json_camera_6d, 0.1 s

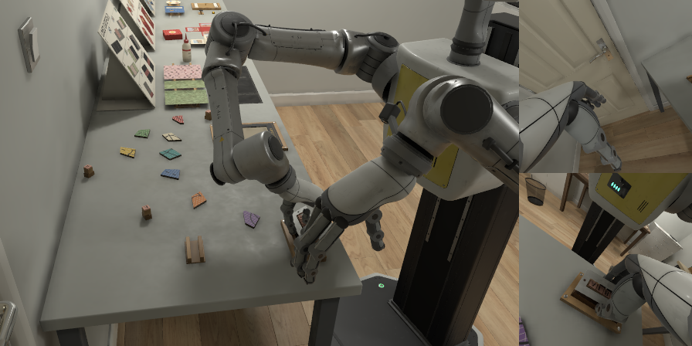R 96 120 1046, -4 84 55, 98 -7 17, 26, tips 15 28 134, 25 70 135, 6 70 135, -11 45 63. L 110 107 656, -4 84 54, 91 -20 37, 104, tips 9 10 133, 25 -112 135, 6 -113 135, -11 -113 131. Base. Camera 705, 4 -84 -54
{"right": {"position": [0.096, 0.120, 1.046], "rotation": [-0.181, -0.546, 0.818, 0.983, -0.066, 0.174], "gripper": 0.026, "thumb": [0.015, 0.028, 0.134], "index": [0.025, 0.070, 0.135], "middle": [0.006, 0.070, 0.135], "ring": [-0.011, 0.045, 0.063]}, "left": {"position": [0.110, 0.107, 0.656], "rotation": [-0.422, -0.506, 0.752, 0.906, -0.201, 0.374], "gripper": 0.104, "thumb": [0.009, 0.010, 0.133], "index": [0.025, -0.112, 0.135], "middle": [0.006, -0.113, 0.135], "ring": [-0.011, -0.113, 0.131]}, "base": [0.000, 0.000, 0.000]}

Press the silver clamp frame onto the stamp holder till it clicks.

{"right": {"position": [0.097, 0.122, 1.045], "rotation": [-0.181, -0.546, 0.818, 0.982, -0.063, 0.176], "gripper": 0.027, "thumb": [0.015, 0.027, 0.134], "index": [0.025, 0.072, 0.136], "middle": [0.007, 0.071, 0.136], "ring": [-0.011, 0.045, 0.067]}, "left": {"position": [0.110, 0.107, 0.656], "rotation": [-0.423, -0.506, 0.752, 0.906, -0.200, 0.374], "gripper": 0.104, "thumb": [0.009, 0.010, 0.133], "index": [0.025, -0.112, 0.135], "middle": [0.006, -0.113, 0.135], "ring": [-0.011, -0.113, 0.131]}, "base": [0.000, 0.000, 0.000]}
